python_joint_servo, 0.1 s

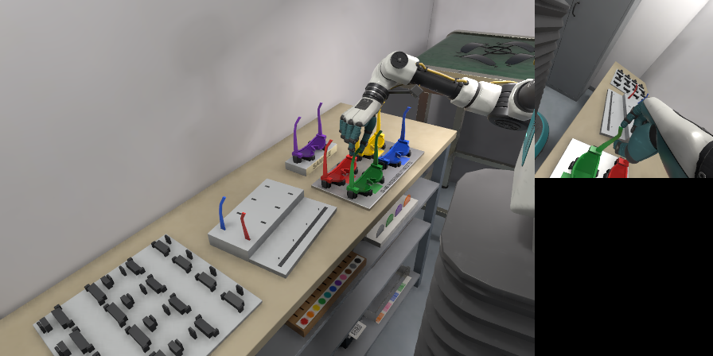R joints 10 49 109 97 -82 -52, 411 -270 161, 4 27 -96, 28 92 27, 13, tips 15 27 124, 15 67 126, 6 43 74, -10 40 66, -21 39 59. Torso joints 433. Base. Camera 130 593 697, 46 -68 -56, -86 -51 -9
arm.servo_j([0.172, 0.861, 1.899, 1.701, -1.427, -0.907])
arm.gripper.move(0.013)
arm.move_thumb(0.015, 0.027, 0.124)
arm.move_index(0.015, 0.067, 0.126)
arm.move_middle(0.006, 0.043, 0.074)
arm.move_ring(-0.010, 0.040, 0.066)
arm.move_little(-0.021, 0.039, 0.059)
torso.move(0.433)
base.move(0.000, 0.000, 0.000)

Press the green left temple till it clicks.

arm.servo_j([0.173, 0.863, 1.899, 1.704, -1.427, -0.906])
arm.move_index(0.015, 0.067, 0.125)
arm.move_middle(0.006, 0.043, 0.075)
